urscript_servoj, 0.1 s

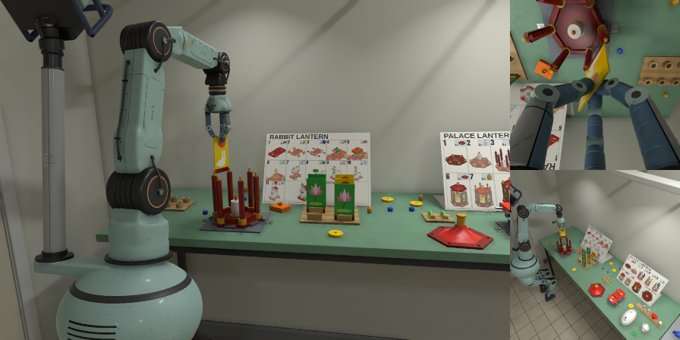R joints 11 -1 94 2 77 -73, 399 -70 1093, -1 0 -100, 47 88 0, 0, tips 0 -10 146, 5 3 146, -6 3 146. Torso joints 178. Base. Camera -892 -522 1274, 95 24 -21, 24 -97 -4
servoj([0.1856, -0.0214, 1.6350, 0.0327, 1.3487, -1.2754])
rq_move(255)
set_thumb([0.000, -0.010, 0.146])
set_index([0.005, 0.003, 0.146])
set_middle([-0.006, 0.003, 0.146])
set_torso([0.178])
set_base([0.000, 0.000, 0.0000])

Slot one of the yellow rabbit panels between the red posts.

servoj([0.1850, -0.0193, 1.6483, 0.0327, 1.3337, -1.2753])
rq_move(251)
set_thumb([0.000, 0.003, 0.139])
set_index([-0.010, -0.006, 0.134])
set_middle([0.011, -0.007, 0.134])
